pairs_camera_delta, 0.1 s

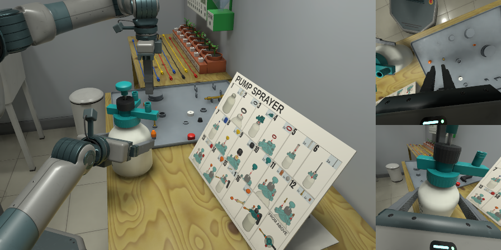R -165 43 905, 28 -9 96, 95 16 -27, 117. L -125 -119 1032, -1 86 51, -3 -51 86, 20. Base. Camera 593, 0 -86 -51

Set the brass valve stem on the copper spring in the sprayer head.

R: position x=+0 y=+0 z=+0 rotation rx=+0.1 ry=-0.1 rz=+0.1 grip=-10 | L: position x=+4 y=+37 z=+51 rotation rx=+0.4 ry=-3.6 rz=-2.7 grip=+1 | base forward=+0 left=+0 turn_left=+0.0
